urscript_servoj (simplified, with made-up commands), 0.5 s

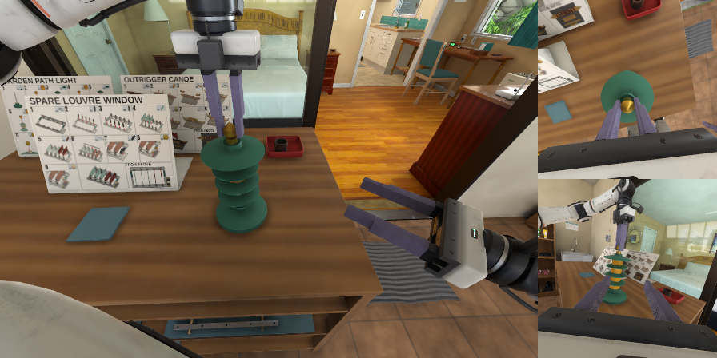R joints 89 64 -112 119 -145 -26 40, 440 -39 199, 27 96 0, 96 -27 0, 77. L joints 122 43 -97 88 -67 105 -119, 466 242 271, 1 0 -100, 25 -97 0, 29. Torso joints 350. Base. Head 21 42. Camera 148 31 466, 69 27 -67, 37 -93 0
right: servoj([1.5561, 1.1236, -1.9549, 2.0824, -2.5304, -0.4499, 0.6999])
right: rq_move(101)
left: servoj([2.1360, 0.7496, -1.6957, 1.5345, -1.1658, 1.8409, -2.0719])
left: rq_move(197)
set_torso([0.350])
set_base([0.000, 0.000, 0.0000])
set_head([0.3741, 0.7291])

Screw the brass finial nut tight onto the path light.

right: servoj([1.5582, 1.1237, -1.9551, 2.0831, -2.5307, -0.4491, 0.7017])
left: servoj([2.0951, 0.7528, -1.6345, 1.5352, -1.1910, 1.8704, -2.7032])
left: rq_move(171)
set_head([0.3719, 0.7283])
